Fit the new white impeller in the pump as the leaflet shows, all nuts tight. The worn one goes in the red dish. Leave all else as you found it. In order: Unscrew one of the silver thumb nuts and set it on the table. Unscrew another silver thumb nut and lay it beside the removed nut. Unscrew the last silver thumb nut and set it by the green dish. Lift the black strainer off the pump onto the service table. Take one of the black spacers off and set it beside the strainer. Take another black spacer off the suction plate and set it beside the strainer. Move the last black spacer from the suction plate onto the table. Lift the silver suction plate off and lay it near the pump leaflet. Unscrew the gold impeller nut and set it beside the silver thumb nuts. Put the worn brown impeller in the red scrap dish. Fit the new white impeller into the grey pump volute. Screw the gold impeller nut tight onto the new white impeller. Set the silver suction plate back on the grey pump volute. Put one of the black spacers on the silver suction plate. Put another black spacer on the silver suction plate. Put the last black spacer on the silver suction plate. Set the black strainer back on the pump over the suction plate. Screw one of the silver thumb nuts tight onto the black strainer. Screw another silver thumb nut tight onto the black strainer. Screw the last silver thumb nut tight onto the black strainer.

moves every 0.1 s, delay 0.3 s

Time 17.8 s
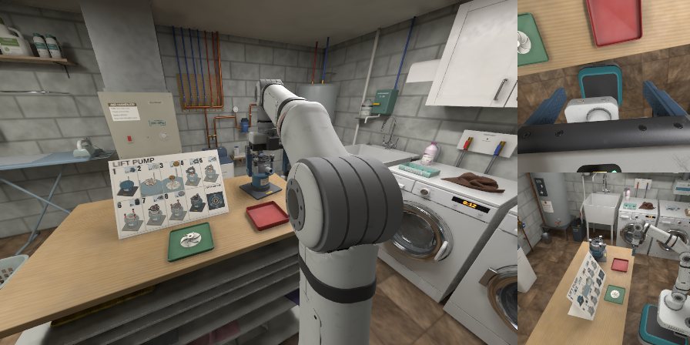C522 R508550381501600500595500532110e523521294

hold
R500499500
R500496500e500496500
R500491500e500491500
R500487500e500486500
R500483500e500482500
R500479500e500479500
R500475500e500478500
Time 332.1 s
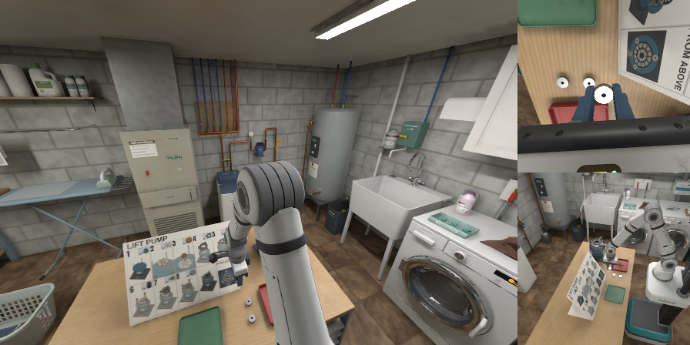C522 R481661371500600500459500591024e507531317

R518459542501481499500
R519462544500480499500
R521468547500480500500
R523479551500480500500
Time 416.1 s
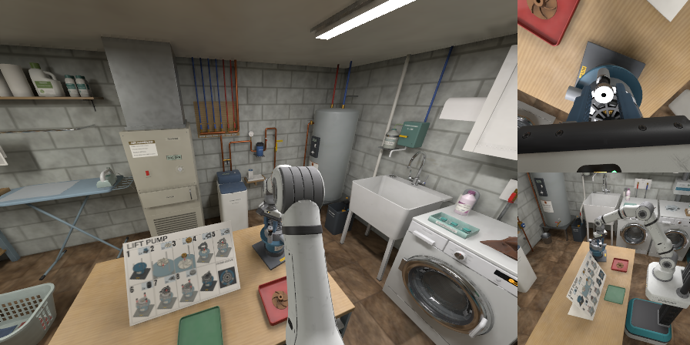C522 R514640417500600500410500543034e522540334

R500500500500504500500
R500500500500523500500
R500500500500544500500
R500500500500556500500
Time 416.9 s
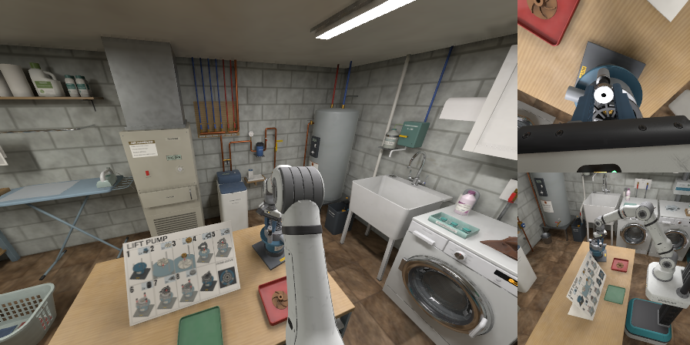C522 R514640417500600500421500561026e522540334

R500500500499558500500
R500500500499558500500
R500500500500558500500
R500500500500558500500
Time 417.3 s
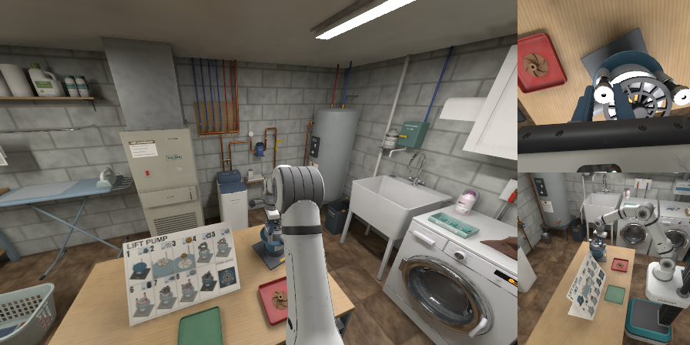C522 R514640417500600500492500600026e522540334

R500500500500558501500
R500500500500559501500
R500500500500559500500
R500500500499558500500
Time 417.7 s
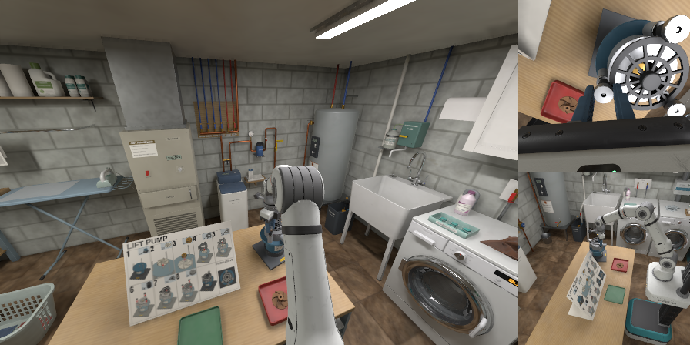C522 R514641417501600500568500573026e522540334

R500500500499558501500
R500500500500558501500
R500500500500558500500
R500500500500558500500
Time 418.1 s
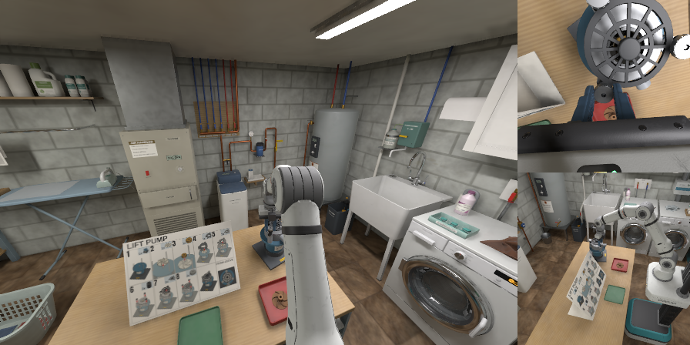C522 R514641417501600500600499498026e522540334

R500500500500558501500
R500500500500558500500
R500500500500558500500
R500500500500558500500
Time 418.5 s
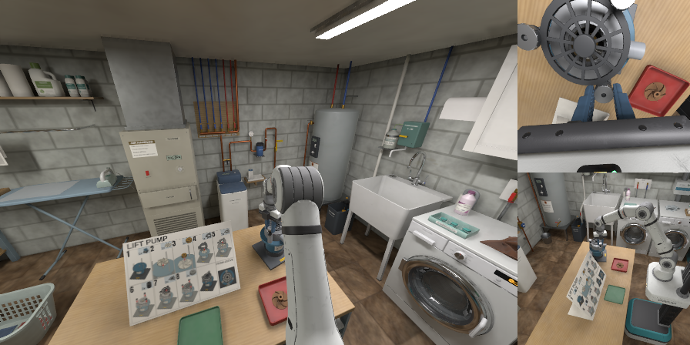C522 R514641417501600500566499425026e522540334

R500500500500558500500
R500500500500558500500
R500500500500558500500
R500500500500558500500
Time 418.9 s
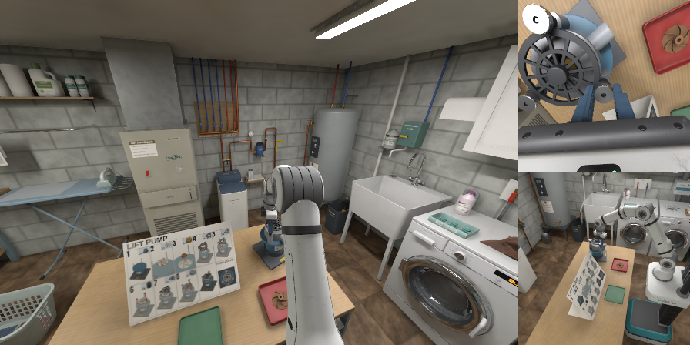C522 R514641417500600500489500401026e522540334

R500500500500555500500
R500500500500535500500
R500500500500514500500
hold
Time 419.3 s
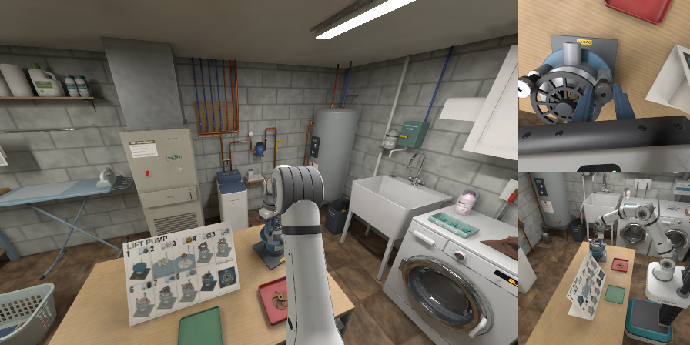C522 R514641417500600500419500442026e522540334

hold
R500500500500500500510
R500500500500500500508
hold
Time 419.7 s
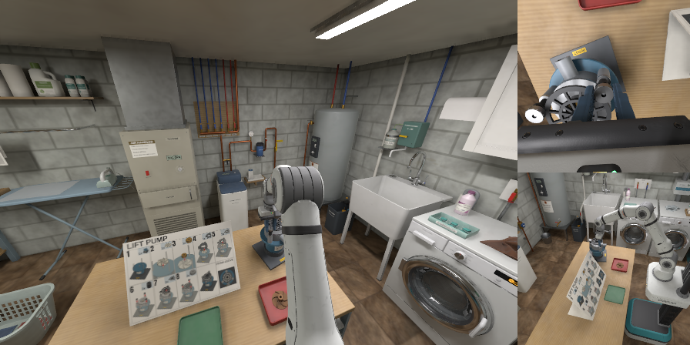C522 R514641417500600500405500470026e522540334

hold
R500499500500496500500
R500499500500477500500
R500500500500455500500
R500500500500444500500
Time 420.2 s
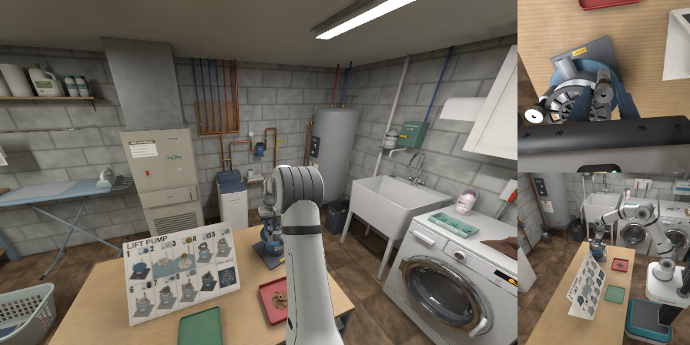C522 R514641417500600500405500470034e522540334

R500500500500442500500
R500499500500442500500
R500500499500442500500
R500500499500442500500
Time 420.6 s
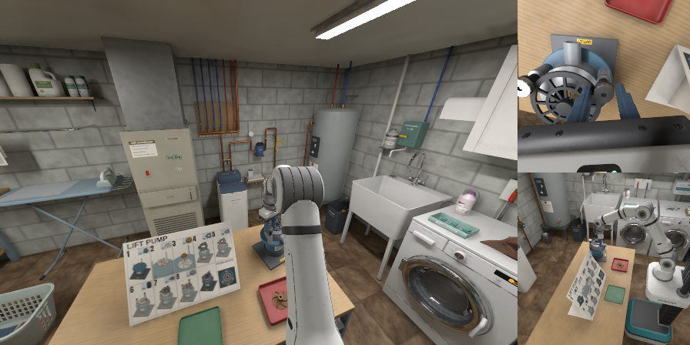C522 R514641417500600500433500426034e522540334

R500500500500442500500
R500499500500442500500
R500500500500442500500
R500500500500442500500
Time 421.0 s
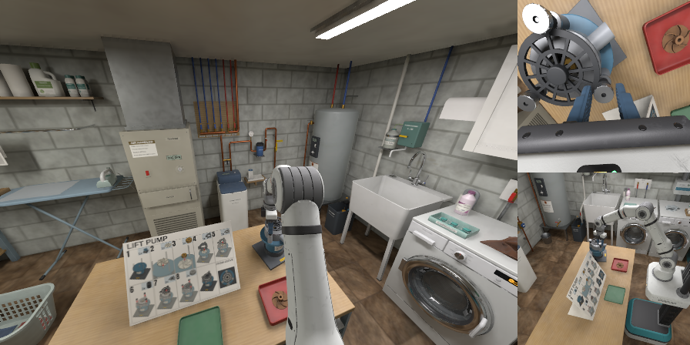C522 R514641417500600500510500400034e522540334

R500500500500442500500
R500500500500442500500
R500500499500442500500
R500499499500442500500
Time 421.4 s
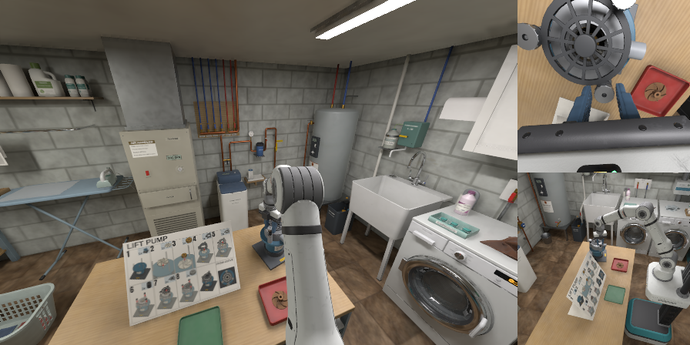C522 R514641417500600500580500440034e522540334

R500499500500442500500
R500500500500442500500
R501500500500442500500
R501500500500442500500
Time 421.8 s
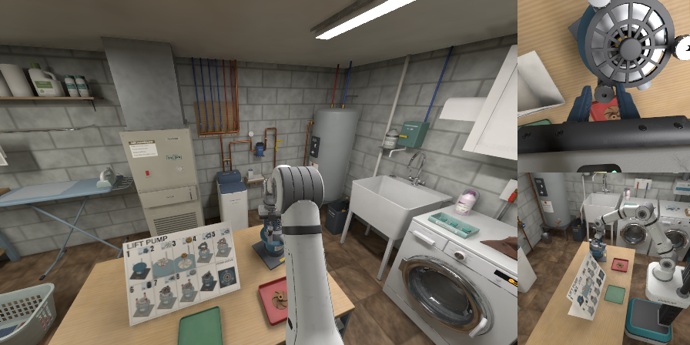C522 R514641417500600500598500519034e522540334

R500499500501442500500
R500500500501442500500
R500500500500442500500
R500500500500442500500
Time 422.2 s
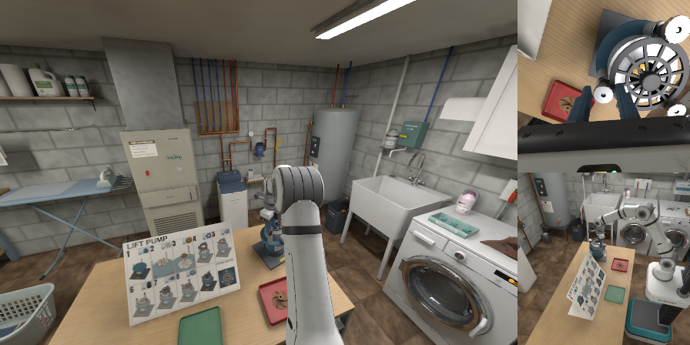C522 R514641417500600500552500586034e522540334

R500500500500442500500
R500499499501442500500
R500499499501442500500
R500500500500442500500
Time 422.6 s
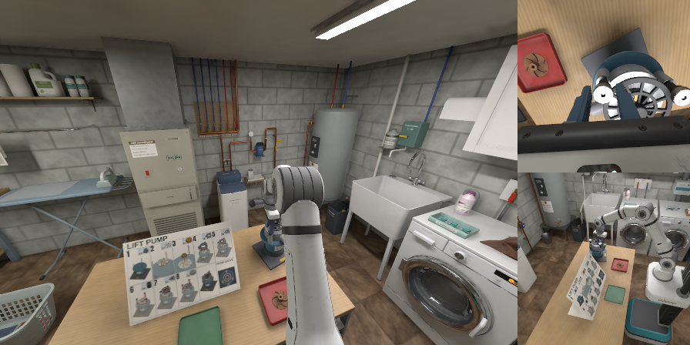C522 R514641417500600500471500596034e522540334

R500500500500446500466
R500500500500465500500
hold
R500500500500498500500
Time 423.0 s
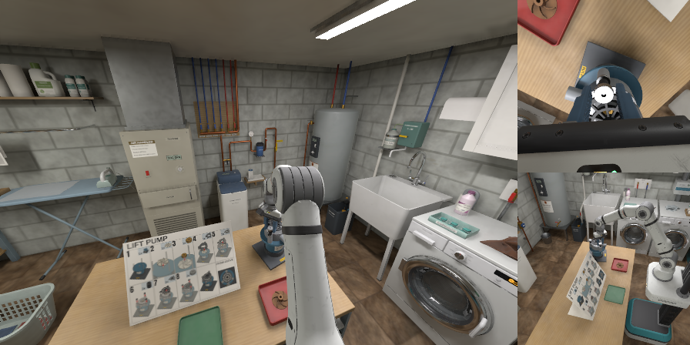C522 R514641417500600500410500543034e522540334

hold
hold
R500500500500504500500
R500500500500523500500
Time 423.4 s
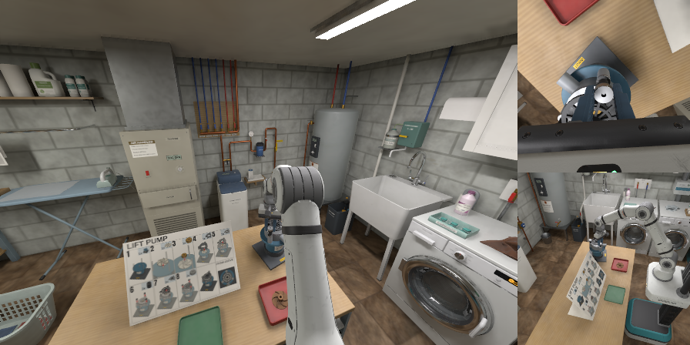C522 R514641417500600500401500513025e522540334

R500500500500544500500
R500501500500556500500
R500501500500558500500
R500501500500558500500
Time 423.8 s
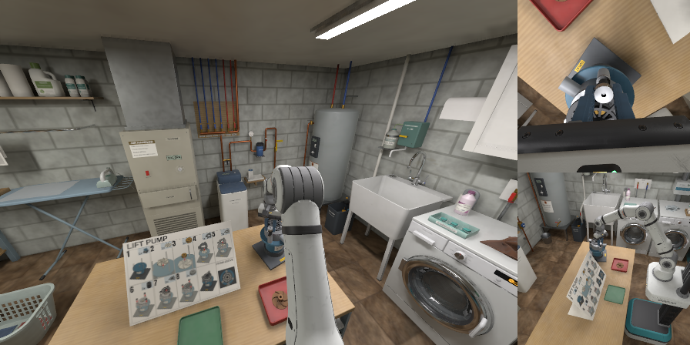C522 R514641417500600500406500534025e522540334

R500501500500558500500
R500501500500558500500
R500501500500558500500
R500501500500558500500
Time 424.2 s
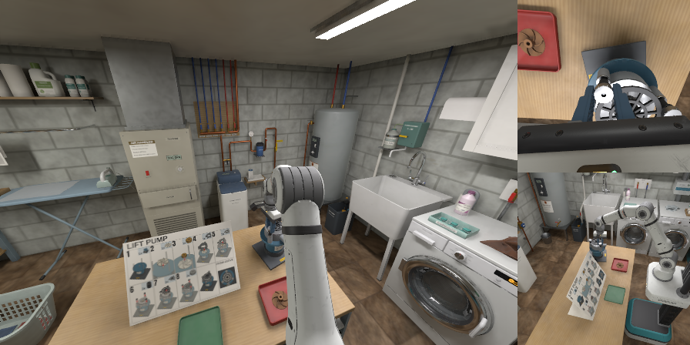C522 R514641417500600500462500592025e522540334

R500501500500558500500
R500501500500558501500
R500501500500558501500
R500500500499558501500
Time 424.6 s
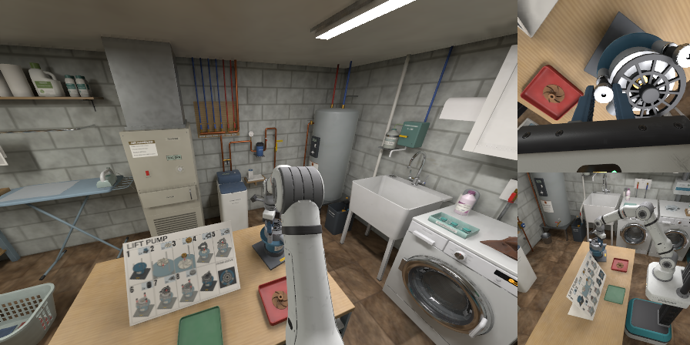C522 R514641417500600500543500590025e522540334

R500500500499558500500
R500500500500558500500
R500500500500558500500
R500500500500558500500
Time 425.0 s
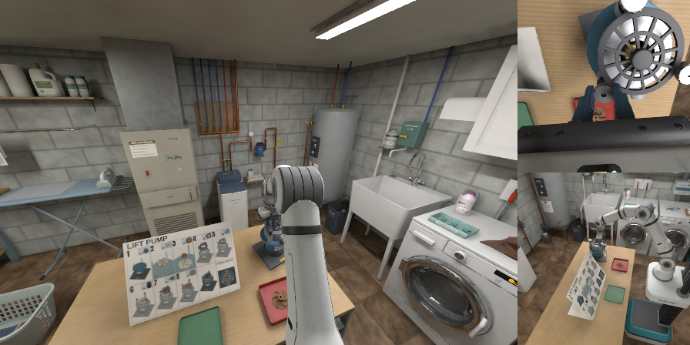C522 R514641417500600500596500529025e522540334

R500500500500559500500
R500500500500559500500
R500500500500558500500
R500500500500558501500
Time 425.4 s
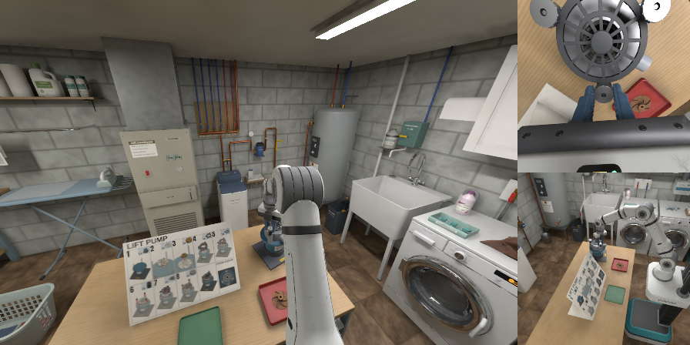C522 R514641417500600500586500449025e522540334

R500500500500558501500
R500500500500558500500
R500500500500558500500
R500500500500558500500
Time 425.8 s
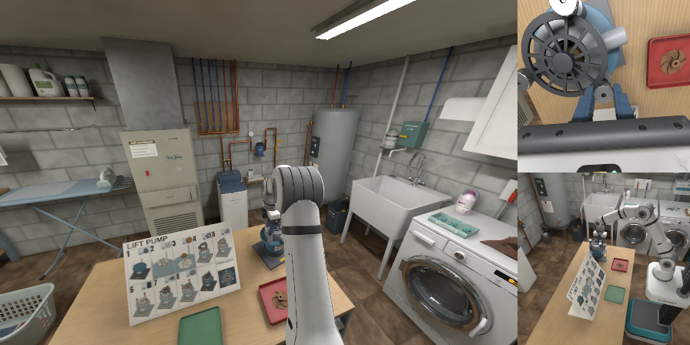C522 R514641417500600500519500402025e522540334

R500500500500558500500
R500500500500558500500
R500500500500554500500
R500500500500535500500
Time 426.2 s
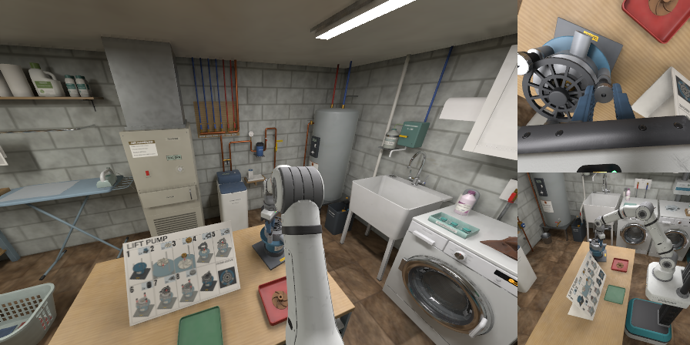C522 R514641417500600500441500420025e522540334

R500500500500514500500
hold
hold
R500500500500500500510
